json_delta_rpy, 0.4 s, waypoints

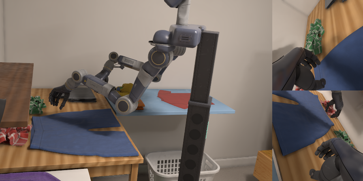R 532 -199 932, 3 -1 -100, 34 94 0, 40, tips 15 20 124, 21 74 125, 4 74 125, -12 75 122, -28 77 109. L 642 153 914, 20 26 -95, -86 51 -5, 40, tips 15 -20 124, 21 -74 125, 4 -74 125, -12 -75 122, -28 -77 109. Base. Camera -187 1600 1493, 25 -93 -27, -96 -28 9

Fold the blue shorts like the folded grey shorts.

{"right": {"position": {"x": -38.4, "y": 35.7, "z": -27.1}, "rotation": {"roll": -0.4, "pitch": -1.7, "yaw": 25.8}, "thumb": {"thumb_x": -0.3, "thumb_y": -0.6, "thumb_z": 0.1}, "index": {"index_x": 0.0, "index_y": -0.5, "index_z": 0.3}, "middle": {"middle_x": 0.0, "middle_y": 0.6, "middle_z": 0.0}, "ring": {"ring_x": 0.0, "ring_y": 0.4, "ring_z": 0.0}, "little": {"little_x": 0.1, "little_y": -0.1, "little_z": 0.4}}, "left": {"position": {"x": 55.1, "y": 24.4, "z": -18.6}, "rotation": {"roll": 5.2, "pitch": -2.2, "yaw": -9.5}, "thumb": {"thumb_x": -0.3, "thumb_y": 0.6, "thumb_z": 0.1}, "index": {"index_x": 0.0, "index_y": 0.5, "index_z": 0.3}, "middle": {"middle_x": 0.0, "middle_y": -0.6, "middle_z": 0.0}, "ring": {"ring_x": 0.0, "ring_y": 0.2, "ring_z": 0.0}, "little": {"little_x": 0.1, "little_y": 0.5, "little_z": 0.2}}, "base": {"forward": 0.1, "left": 0.0, "turn_left": 0.0}}
